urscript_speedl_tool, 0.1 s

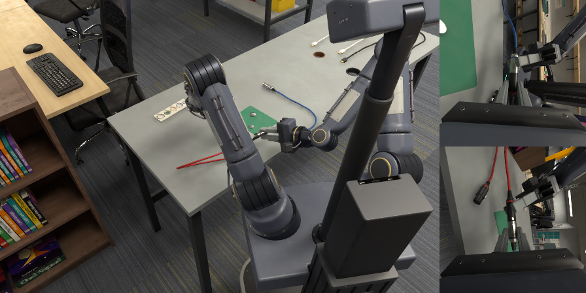R 123 837 867, -76 36 53, -20 -92 34, 18. L 69 836 848, 79 43 -43, 24 -87 -43, 18. Base. Camera 912, -3 72 69, 100 4 0

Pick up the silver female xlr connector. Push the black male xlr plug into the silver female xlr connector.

speedl(in_tool([0.000, 0.000, 0.000, 0.00, 0.00, 0.00]), a=5) # right
rq_move(255) # right
speedl(in_tool([-0.018, -0.001, -0.013, 0.00, 0.00, 0.00]), a=5) # left
rq_move(255) # left
set_base([0.000, 0.000, 0.00])
